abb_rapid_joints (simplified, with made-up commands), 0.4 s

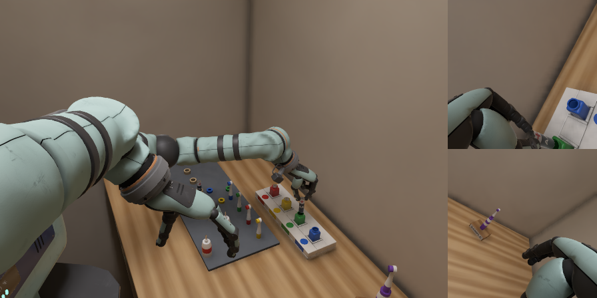R joints 135 39 -89 121 -116 93 -98, 342 33 1205, 0 0 -100, 100 0 0, 81, tips 13 -10 103, 18 89 104, 3 90 105. L joints 27 50 -6 77 63 -75 35, 554 481 924, 0 1 -100, -98 -19 0, 4, tips 13 -26 104, 14 -48 105, 6 -38 53. Torso joints 314. Base. Camera 423 -310 1586, -9 84 -54, 99 10 -2
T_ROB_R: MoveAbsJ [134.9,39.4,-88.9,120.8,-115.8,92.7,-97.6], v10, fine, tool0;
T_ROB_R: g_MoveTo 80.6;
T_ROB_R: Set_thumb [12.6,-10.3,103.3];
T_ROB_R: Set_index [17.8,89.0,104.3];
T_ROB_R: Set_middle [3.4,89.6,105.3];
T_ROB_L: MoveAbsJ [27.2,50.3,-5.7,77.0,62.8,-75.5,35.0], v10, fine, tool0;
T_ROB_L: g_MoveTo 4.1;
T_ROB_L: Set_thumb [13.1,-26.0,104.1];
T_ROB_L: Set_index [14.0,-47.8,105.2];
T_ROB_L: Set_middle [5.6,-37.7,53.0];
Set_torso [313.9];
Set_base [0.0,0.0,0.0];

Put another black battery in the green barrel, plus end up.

T_ROB_R: MoveAbsJ [134.8,39.4,-89.0,120.8,-115.9,92.6,-97.7], v10, fine, tool0;
T_ROB_L: MoveAbsJ [28.1,49.9,-6.2,75.4,63.4,-76.1,34.6], v20, fine, tool0;
T_ROB_L: g_MoveTo 0.0;
T_ROB_L: Set_thumb [14.0,-36.1,101.3];
T_ROB_L: Set_index [15.3,-38.4,101.9];
T_ROB_L: Set_middle [5.5,-37.2,53.2];
